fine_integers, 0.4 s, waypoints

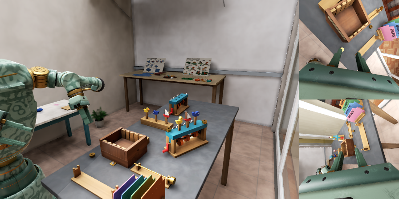R 542 -33 239, 59 65 -49, 2 -61 -79, 36. L 508 228 177, 48 -1 -88, 58 -75 33, 44. Base. Camera 1146 -210 503, -53 79 -31, 84 55 -4
54246,-3325,23858,-21375,3221,-7039,3585,50773,22823,17694,26911,10121,6779,4377,0,0,0

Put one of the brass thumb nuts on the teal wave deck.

54293,-3336,23828,-21376,3224,-7033,3585,52244,20990,6650,29187,11166,-67,4377,8,-21,2
